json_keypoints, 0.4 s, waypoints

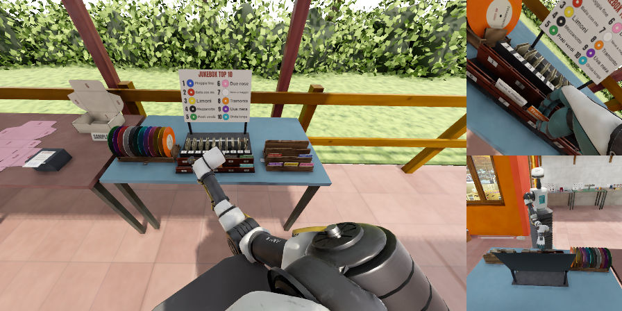R 601 -263 53, 8 -8 -99, 90 -42 11, 12, tips 15 33 125, 23 61 125, 7 61 126, -10 40 62, -22 40 57. Base. Head -32 43. Camera 78 -46 680, 60 -38 -70, -52 -85 2
{"arm": {"points": [590.6, -253.9, 171.9, 586.1, -256.4, 50.9, 615.2, -270.1, 54.5], "thumb": [14.6, 33.3, 125.0], "index": [23.3, 60.7, 124.8], "middle": [6.5, 60.6, 125.5], "ring": [-9.9, 40.3, 62.1], "little": [-22.0, 39.7, 57.3]}, "base": [0.0, 0.0, 0.000], "head": [-0.550, 0.751]}

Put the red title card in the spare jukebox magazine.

{"arm": {"points": [590.0, -253.4, 177.3, 585.4, -255.7, 56.3, 615.0, -269.6, 59.9], "thumb": [14.6, 33.4, 124.9], "ring": [-9.9, 40.3, 66.1], "little": [-20.8, 39.5, 59.2]}}
